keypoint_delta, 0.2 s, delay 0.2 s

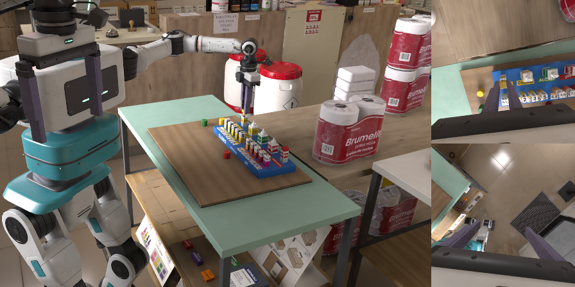R -258 330 720, 0 100 0, -49 0 -87, 128. L 144 671 1637, -1 100 0, 40 0 -92, 19. Base. Camera 788, 1 45 89, 100 -3 0

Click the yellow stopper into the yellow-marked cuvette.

R500500500 L499505498499499508504499495 B500500500
